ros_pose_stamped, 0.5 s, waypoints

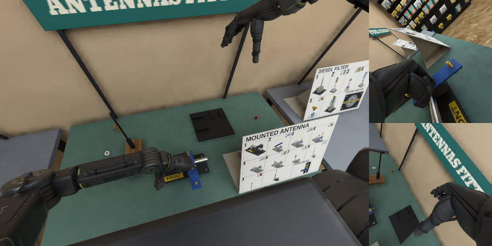R 440 -242 519, 0 1 -100, 91 42 0, 81, tips 13 -10 103, 18 89 104, 3 90 105, -11 90 102, -24 88 86. L 299 -72 100, 0 -16 -99, 0 99 -16, 0, tips 18 -37 67, 14 -42 105, 5 -37 63, -8 -34 55, -19 -33 50. Base. Head -14 55. Camera 123 -19 711, 56 -14 -82, -24 -97 0
right_pose: {position: {x: 0.4399, y: -0.2422, z: 0.5186}, orientation: {x: -0.537, y: -0.844, z: -0.002, w: 0.003}}
right_gripper: {position: 0.0806}
right_thumb: {thumb_x: 0.0126, thumb_y: -0.0104, thumb_z: 0.1033}
right_index: {index_x: 0.0177, index_y: 0.0890, index_z: 0.1043}
right_middle: {middle_x: 0.0033, middle_y: 0.0896, middle_z: 0.1053}
right_ring: {ring_x: -0.0106, ring_y: 0.0899, ring_z: 0.1022}
right_little: {little_x: -0.0237, little_y: 0.0878, little_z: 0.0858}
left_pose: {position: {x: 0.2990, y: -0.0724, z: 0.0997}, orientation: {x: 0.001, y: -0.997, z: 0.081, w: 0.001}}
left_gripper: {position: 0.0000}
left_thumb: {thumb_x: 0.0180, thumb_y: -0.0372, thumb_z: 0.0674}
left_index: {index_x: 0.0141, index_y: -0.0423, index_z: 0.1052}
left_middle: {middle_x: 0.0049, middle_y: -0.0368, middle_z: 0.0627}
left_ring: {ring_x: -0.0083, ring_y: -0.0337, ring_z: 0.0554}
left_little: {little_x: -0.0189, little_y: -0.0328, little_z: 0.0502}
base: {forward: 0.0000, left: 0.0000, turn_left: 0.000}
head: {pan: -0.243, tilt: 0.958}

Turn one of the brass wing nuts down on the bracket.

right_pose: {position: {x: 0.4391, y: -0.2426, z: 0.5180}, orientation: {x: -0.540, y: -0.842, z: 0.001, w: -0.001}}
right_thumb: {thumb_x: 0.0125, thumb_y: -0.0103, thumb_z: 0.1033}
left_pose: {position: {x: 0.3189, y: -0.0836, z: 0.0997}, orientation: {x: 0.002, y: -0.997, z: 0.081, w: 0.001}}
left_thumb: {thumb_x: 0.0175, thumb_y: -0.0368, thumb_z: 0.0670}
left_index: {index_x: 0.0140, index_y: -0.0415, index_z: 0.1053}
left_middle: {middle_x: 0.0048, middle_y: -0.0362, middle_z: 0.0624}
left_ring: {ring_x: -0.0083, ring_y: -0.0337, ring_z: 0.0553}
left_little: {little_x: -0.0180, little_y: -0.0320, little_z: 0.0505}
base: {forward: 0.0005, left: 0.0001, turn_left: 0.001}
